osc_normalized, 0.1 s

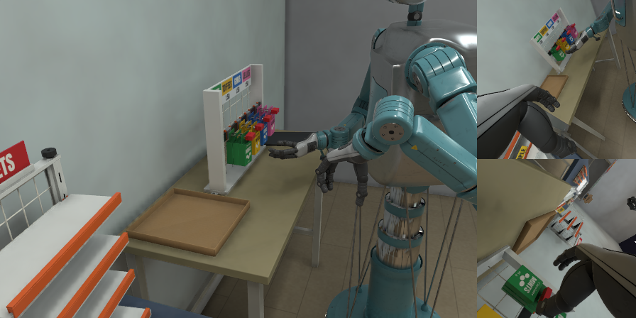R 422 -100 169, 95 -30 -3, 30 95 0, 74, tips 15 2 125, 24 91 126, 7 91 125. L 273 411 273, 0 0 -100, -71 71 0, 70, tips 15 -4 125, 24 -89 126, 7 -90 126. Base. Camera 410 1203 703, 10 -91 -40, -99 -10 -4

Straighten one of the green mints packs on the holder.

done
